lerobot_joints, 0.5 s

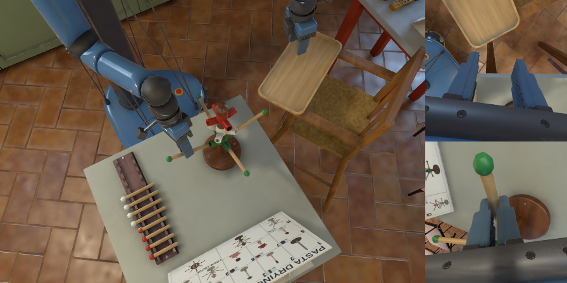R joints 9 -2 110 -8 -80 -80, 508 -317 959, 43 -21 -88, -83 29 -48, 10. L joints -12 36 77 -5 -108 -120, 642 117 1053, 11 7 -99, 76 -65 3, 44. Torso joints 792. Base. Camera 764 -556 1859, -21 31 -93, 86 50 -3
{"right_j1.pos": 9.4, "right_j2.pos": -2.3, "right_j3.pos": 110.2, "right_j4.pos": -7.9, "right_j5.pos": -80.4, "right_j6.pos": -79.7, "right_grip.pos": 11, "left_j1.pos": -12.0, "left_j2.pos": 36.1, "left_j3.pos": 76.7, "left_j4.pos": -5.5, "left_j5.pos": -107.7, "left_j6.pos": -120.1, "left_grip.pos": 46, "t1.pos": 792.3, "forward.pos": 0.0, "left.pos": 0.0, "turn_left.pos": 0.0}

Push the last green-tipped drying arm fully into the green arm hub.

{"right_j1.pos": 6.5, "right_j2.pos": -1.3, "right_j3.pos": 107.9, "right_j4.pos": -9.3, "right_j5.pos": -79.6, "right_j6.pos": -76.8, "right_grip.pos": 6, "left_j1.pos": -11.9, "left_j2.pos": 36.2, "left_j3.pos": 76.5, "left_j4.pos": -5.4, "left_j5.pos": -107.5, "left_j6.pos": -120.1, "left_grip.pos": 46, "t1.pos": 792.3, "forward.pos": 0.1, "left.pos": -0.1, "turn_left.pos": 0.0}
